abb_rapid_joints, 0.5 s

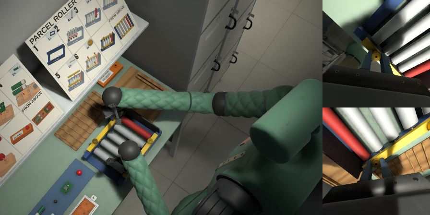R joints 28 8 -45 91 25 -105 64, 706 48 84, 0 0 -100, 31 95 0, 24. L joints -7 11 -15 124 9 -113 62, 488 175 81, -1 0 -100, 67 -74 0, 24. Torso joints 933. Base. Camera 129 504 1742, 25 -35 -90, -75 -66 5
T_ROB_R: MoveAbsJ [28.1,8.1,-44.6,90.7,25.1,-104.7,63.8], vmax, fine, tool0;
T_ROB_R: g_MoveTo 23.5;
T_ROB_L: MoveAbsJ [-7.5,10.6,-15.1,123.5,8.9,-113.2,62.3], vmax, fine, tool0;
T_ROB_L: g_MoveTo 23.5;
Set_torso [933.4];
Set_base [0.0,0.0,0.0];

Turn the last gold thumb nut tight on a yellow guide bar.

T_ROB_R: MoveAbsJ [21.0,-0.7,-31.9,90.7,10.4,-108.1,106.4], vmax, fine, tool0;
T_ROB_R: g_MoveTo 14.2;
T_ROB_L: MoveAbsJ [-1.2,26.0,-27.7,123.6,23.3,-107.7,25.7], vmax, fine, tool0;
T_ROB_L: g_MoveTo 14.2;
Set_torso [934.4];
Set_base [0.0,-0.2,0.0];
